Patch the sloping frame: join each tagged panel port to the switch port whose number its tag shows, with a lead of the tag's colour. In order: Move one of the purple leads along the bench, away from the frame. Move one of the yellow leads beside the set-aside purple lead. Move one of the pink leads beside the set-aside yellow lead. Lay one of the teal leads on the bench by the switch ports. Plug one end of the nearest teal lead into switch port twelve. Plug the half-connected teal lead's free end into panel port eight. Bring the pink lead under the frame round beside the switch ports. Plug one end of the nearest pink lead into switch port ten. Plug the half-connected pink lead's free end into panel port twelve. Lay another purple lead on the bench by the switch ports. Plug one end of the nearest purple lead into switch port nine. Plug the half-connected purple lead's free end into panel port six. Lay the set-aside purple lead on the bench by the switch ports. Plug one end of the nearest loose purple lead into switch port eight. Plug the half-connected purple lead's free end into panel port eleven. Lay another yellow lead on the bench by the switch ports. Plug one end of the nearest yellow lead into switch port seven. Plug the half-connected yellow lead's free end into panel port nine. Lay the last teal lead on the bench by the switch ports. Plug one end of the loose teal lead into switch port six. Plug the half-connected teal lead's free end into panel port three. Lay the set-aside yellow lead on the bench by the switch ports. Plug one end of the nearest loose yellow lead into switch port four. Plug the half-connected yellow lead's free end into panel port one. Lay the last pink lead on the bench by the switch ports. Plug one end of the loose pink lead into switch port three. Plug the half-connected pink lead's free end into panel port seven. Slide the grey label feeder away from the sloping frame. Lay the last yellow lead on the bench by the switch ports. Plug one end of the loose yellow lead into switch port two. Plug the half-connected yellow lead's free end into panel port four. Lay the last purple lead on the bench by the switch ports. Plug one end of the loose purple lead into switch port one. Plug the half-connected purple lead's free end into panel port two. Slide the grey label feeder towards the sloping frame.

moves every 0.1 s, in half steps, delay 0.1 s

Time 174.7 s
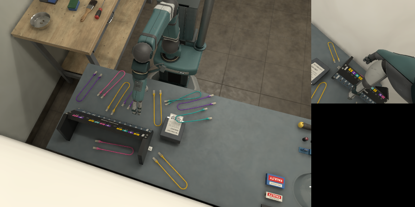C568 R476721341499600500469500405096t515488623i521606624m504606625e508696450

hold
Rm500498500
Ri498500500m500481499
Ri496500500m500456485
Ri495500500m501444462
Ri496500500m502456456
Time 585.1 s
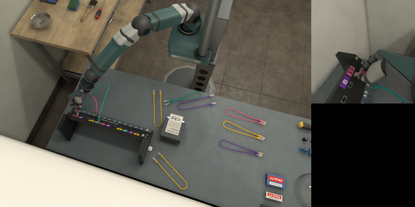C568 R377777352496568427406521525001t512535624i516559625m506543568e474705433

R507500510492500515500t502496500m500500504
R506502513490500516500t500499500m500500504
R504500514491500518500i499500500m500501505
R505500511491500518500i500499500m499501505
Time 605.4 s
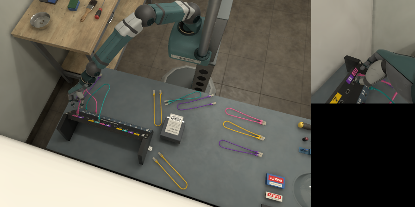C568 R383764354496573432402510515014t515527624i515567626m506544576e480692436

hold
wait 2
Rt500496501i500506501
Rt499484502i499518502
Rt500471501i500530500
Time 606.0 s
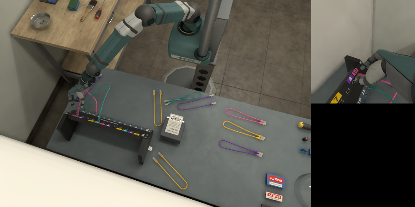C568 R383763354497573432402510515017t515525625i515570626m506544574e480692436

Rt500468499i500529498
Rt501475496i501522496
hold
hold
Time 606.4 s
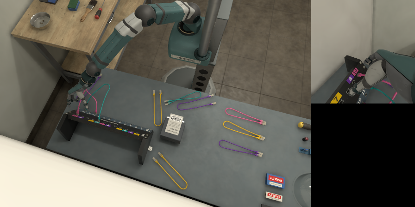C568 R383763354497573432402510515066t515492624i515602625m506544574e480692436

hold
Rt500499500
R501498502
R501486506
R501470511t500506502i500494502
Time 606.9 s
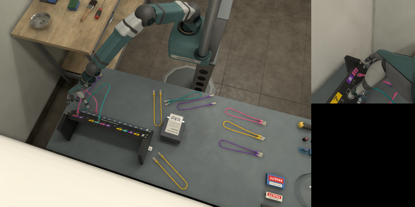C568 R383763354497573432402510515072t515488623i515605624m506544574e480691436

R501450517500502500500t500510502i500489502
R502438519
R525442510505494502500t500506500
R552456498512484503500t500503500i500496500
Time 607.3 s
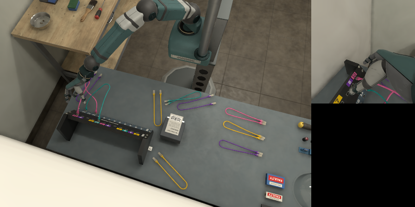C568 R384754356496573432402510516059t515496625i515596626m506544574e483686439

R587482488520474506500t500503500
R614506488526466508500t500501500i500499500
R628520495528462507500t500506500i500495500m500500499
R633524501528460507500t499500500i499500500m499500500
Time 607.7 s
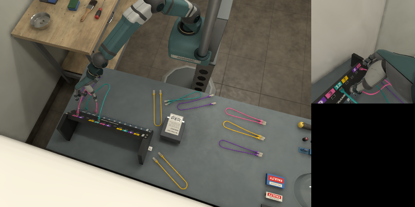C568 R403751356504582444400503497053t515500625i516592626m506544574e491676441

R634524508528460509500t500505500i500494500m500500499
R634526517528458509500t500499500i500502500m500500501
R635526523526458508500
R632528531526460508500t500499500
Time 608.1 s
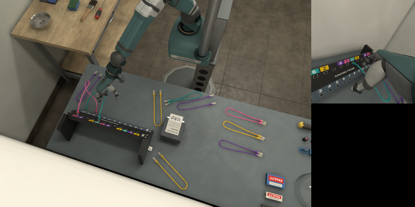C568 R430756360511592463405500469049t515503625i515589626m506544574e503666444

R629528539524460509500
R628528546524460509500
R626528551524460509500
R622530557524458509500
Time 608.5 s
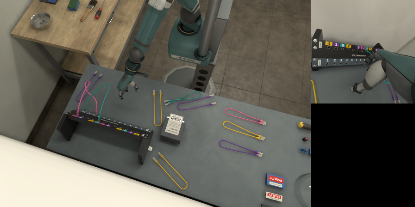C568 R456762370512598482417500444051t515502625i515592626m506544575e515658451

R619530565521460508500
R615532570521460508500
R606542570519462509500
R591556566517466508500
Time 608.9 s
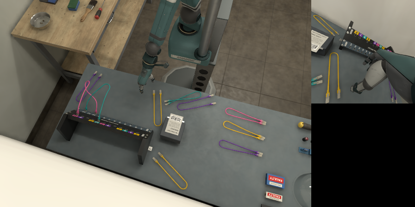C568 R479769385508600500436505423051t515502625i515592626m506544575e525653459

R561572544512476503500
R531584519
R510574502
R503554501500500500500
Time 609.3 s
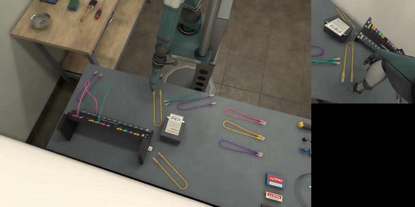C568 R489784393504600508447509415051t515502625i515592626m506544575e525654457

R503528501
hold
hold
hold
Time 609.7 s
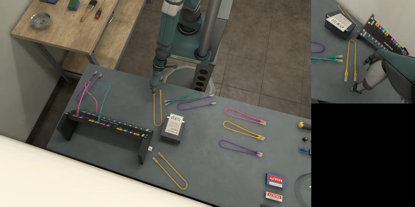C568 R490789393504600508448509415051t515502625i515592626m506544575e521657450

hold
B500500506
B500500518
R500500500 B500500533
B500500547
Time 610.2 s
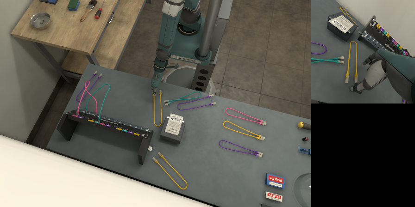C568 R491789392504600508449509414051t515502625i515592626m506544575e522657450

R502500499 B500500559
B500500569
B500500574
B500500576
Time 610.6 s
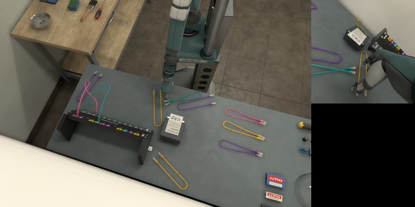C568 R508789381503600508466509406051t515502625i515592626m506544575e526657445

B500500575
B500500571
B500500564
B500500553
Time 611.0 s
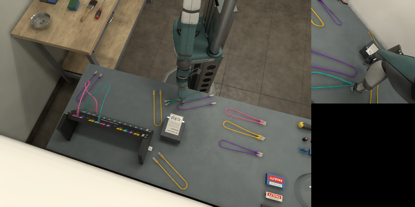C568 R529789374501600509487509401051t515502625i515592626m506544575e533657440

B500500540
B500500526
R498500501
hold
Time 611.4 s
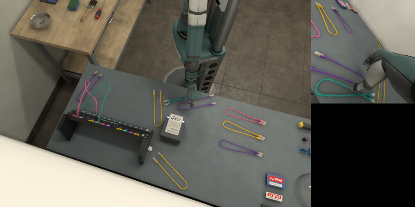C568 R539789372500600509497509400051t515502625i515592626m506544575e538657438

hold
hold
hold
R512506501500496500500
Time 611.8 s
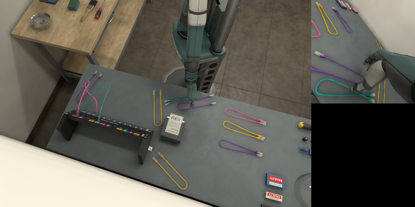C568 R539789372500600509497509400051t515502625i515592626m506544575e538657438

R524514504500494500500
R539522508498488501500
R553530510497484499500
R568536512497480499500
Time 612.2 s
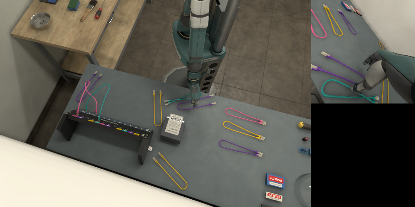C568 R545793373499600508503508400051t515502625i515592626m506544575e539658435

R575540513497480499500
R570538513497480499500
R561534513497482499500
R548524508497486499500
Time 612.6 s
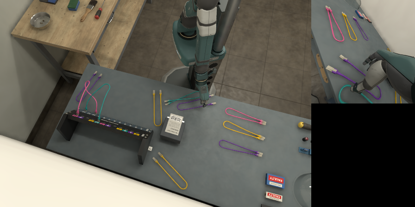C568 R558801376498600506517506402051t515502625i515592626m506544575e546662428

R534516506499492498500
R520508504
R508504503500498500500
R503500501
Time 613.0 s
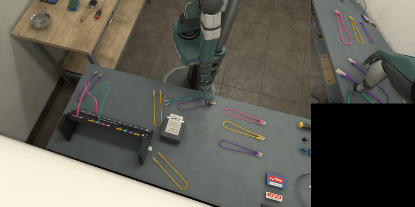C568 R564804377498600505522505403051t515502625i515592626m506544575e550665424

hold
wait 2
R512500503500498500500
R522500505500494500500
R532502507500490500500
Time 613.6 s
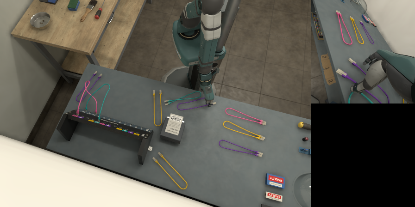C568 R565804377498600505524505403051t515502625i515592626m506544575e550665424

R537504507500490500500
R527512505500492500500
R515518504
R505520502
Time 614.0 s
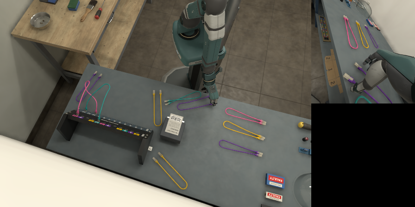C568 R571805378498600505530505405051t515502625i515592626m506544575e554666424

R503518501t500501499i500497497
R501514502t500503497
R500510500t500504496i500495493
R500510500t500505493i500496493
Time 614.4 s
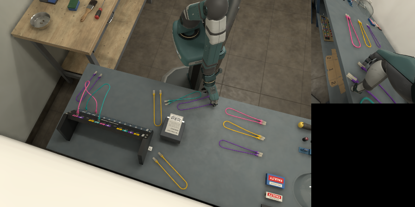C568 R572809378498600505530505405048t515503624i515588624m506544575e555669420

R499510503t500504493i500496492
R501510502t500504493i500496493
R500510500t500504497i500498500m500500499
R500510500t500506498i500495499m500500498
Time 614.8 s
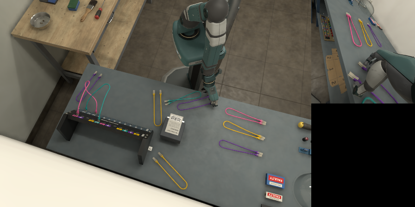C568 R572811378498600505530506405040t516509617i516584616m506544575e556670418

R498510501t500505493i500496494m500500499
R499514503t500503493
R499512503t500502494i500498495m500500501
Rt501502497i501497499
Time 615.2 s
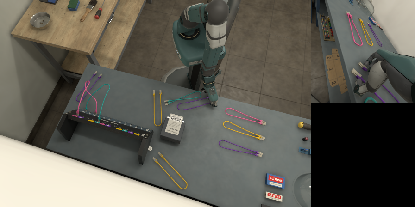C568 R572812378498600505530505405031t516515611i516578611m506544573e556672417

Rt501504498i501495500
R500502500t501504499
Rt500505500i500495500
Rt500504500i500495500
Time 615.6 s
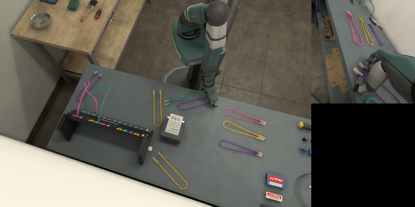C568 R572813378498600505530505405025t516518606i517574608m506544574e556672416

Ri500495500
Rt501502500i501495500
Rt501502500i501495500
Rt501503500i501495500
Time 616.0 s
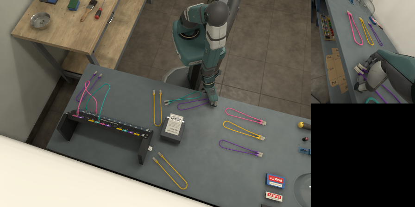C568 R572814378498600505530505405019t516522607i517568608m506544574e556673416

Rt500504500i500495500
Rt500504500i500495500
Rt500500499i500499500
Rt500502499i500498499m500500499
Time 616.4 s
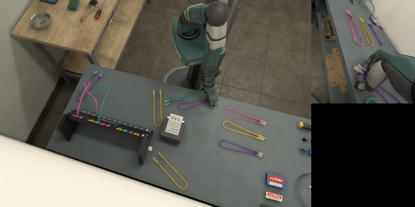C568 R572814378498600505530505405013t517526607i518563608m506544574e556672416

Rt500504498i501496497m500500497
Rt500507498i501494497
Rt500505498i501494497m500500497
Rt501506498i502491497m500500497
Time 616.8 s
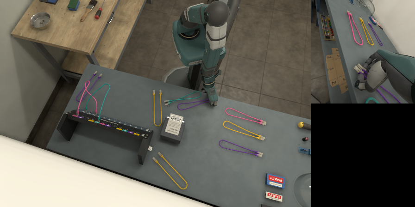C568 R572814378498600505530505405012t517527606i518564608m506544572e556673416

Rm500500497
Rm500500497
Rt500506497m500500497
Rm500500497
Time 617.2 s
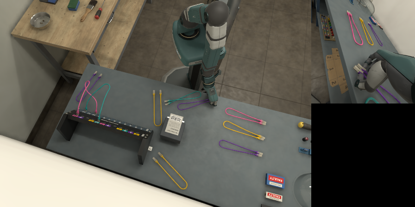C568 R572813378498600505530505405011t518527607i519564608m506544568e556672416

Rm500500497
Ri501491496m500500497
hold
Rm500501498
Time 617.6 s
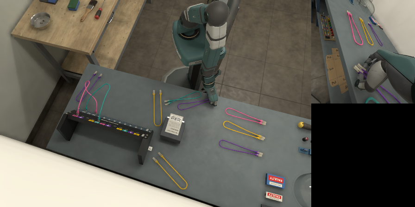C568 R572813378498600505530505405011t518528607i518564608m506544564e556672416

hold
Rm500501499
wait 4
Rt499506497
hold
hold
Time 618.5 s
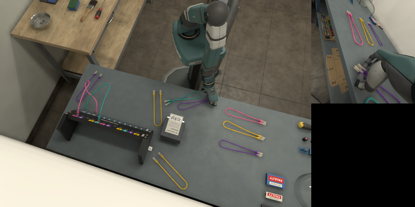C568 R572813378498600505530505405012t518528607i518564608m506545563e556672416

R500498500
R500486500
R499470498
R496452491500502500500
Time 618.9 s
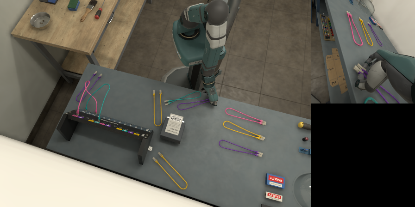C568 R572812378498600505530505405012t517528607i518564609m506545563e556672417

R493442481500504500500t500505497
R486432460500506500500
R482426442500508500500i501491495
R477416433500510500500
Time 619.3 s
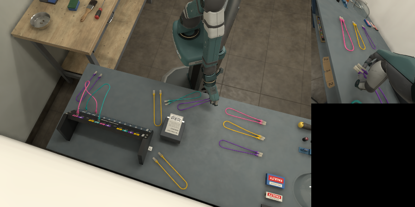C568 R570799372498600505527505404012t518528607i518564609m506545563e552664426

R477408431500510500500
R479396441500508500500
R482386453500506500500
R487374468
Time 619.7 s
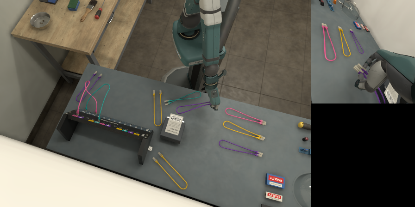C568 R566779360499600505521506402012t518528607i518564608m506545563e546657437

R491368480500502500500
R493376486500502500500
R494390487
R495410489
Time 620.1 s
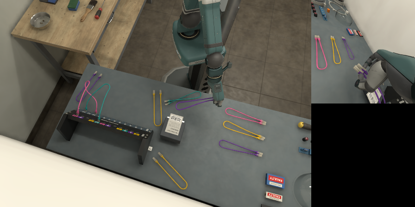C568 R565753355499600505519505402012t518528607i518564608m506545563e543652452

R497426493
R497446495
R497462495500502500500
R498480496
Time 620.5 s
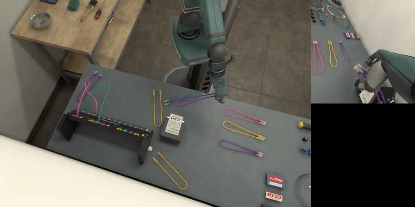C568 R564739354498600505519505402012t518528607i518564608m506545563e541651459

R499492498500500500500t499505497
hold
hold
hold
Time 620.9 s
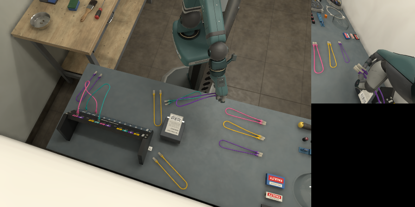C568 R564737353499600505518505402012t518528607i518564608m506545563e541650459

hold
R487500500500504500500
R473500499500506500500
R456500496500510500500
R445500495500512500500
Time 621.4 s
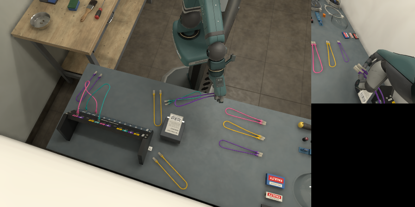C568 R561737353499600505516505401012t518528607i518564608m506545563e541650460

R431500495500516500500
R424500494500518500500
R427498495500516500500
R436500495500514500500
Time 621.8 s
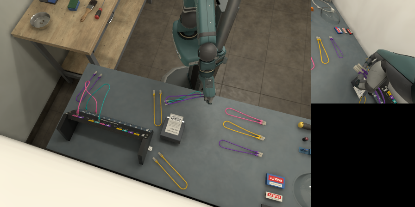C568 R551737352499600505507506400012t518528607i518564608m506545563e540650460

R450500497500510500500
R463500497500508500500
R479498499
R491500500t499505498
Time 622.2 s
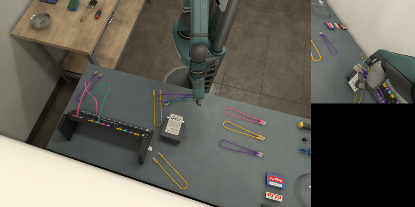C568 R539737351500600506497506400012t518528607i518564608m506545563e539650459

hold
R498500501i502490495
hold
B500500498
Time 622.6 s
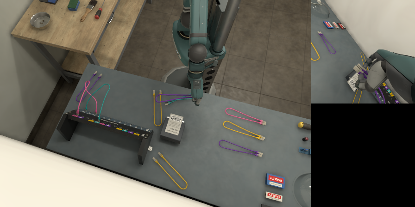C568 R538737351500600506496506400012t517528607i518564608m506545563e539650459

B500500490
B500500476
B500500460
R496500502 B500500447
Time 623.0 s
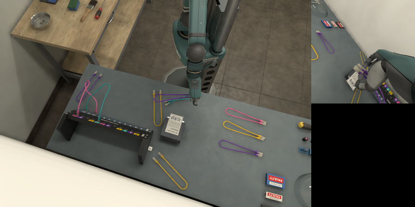C568 R534737352500600506493506400012t517528607i518564608m506545563e538650460

B500500436
B500500429
R498498501 B500500424
R498498501500500500500 B500500424
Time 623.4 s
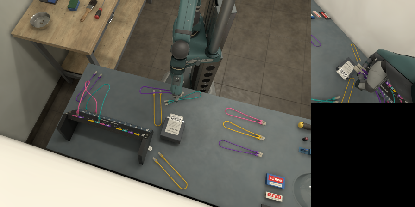C568 R513737357501600506476506403012t517528607i518564608m506545563e536650463

R498500501 B500500425
B500500429
B500500437
B500500448
